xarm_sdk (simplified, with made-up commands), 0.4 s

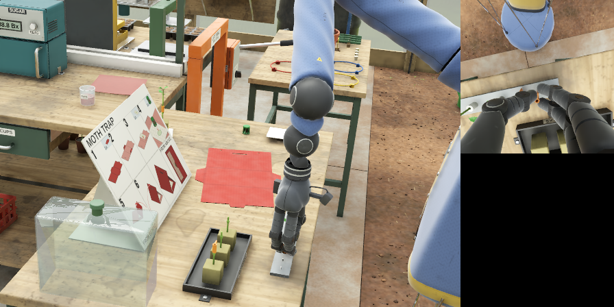R 445 120 57, 0 1 -100, 0 100 1, 0, tips 0 -11 176, 15 9 177, -15 11 179. Base. Camera 2 1352 879, 40 -81 -42, -88 -47 7
arm.set_servo_cartesian([445.2, 119.9, 56.7, 179.5, 0.0, -179.8])
arm.set_gripper_position(0)
arm.move_thumb(0.0, -11.0, 176.4)
arm.move_index(15.2, 8.6, 177.1)
arm.move_middle(-15.2, 10.9, 178.6)
base.move(0.0, 0.0, 0.0)

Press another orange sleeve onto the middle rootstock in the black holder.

arm.set_servo_cartesian([445.4, 120.7, 60.1, 179.5, 0.0, -179.8])
arm.set_gripper_position(1)
arm.move_thumb(0.0, -4.8, 173.5)
arm.move_index(15.2, 5.1, 175.5)
arm.move_middle(-15.2, 3.4, 175.5)
base.move(-0.2, 0.0, 0.0)
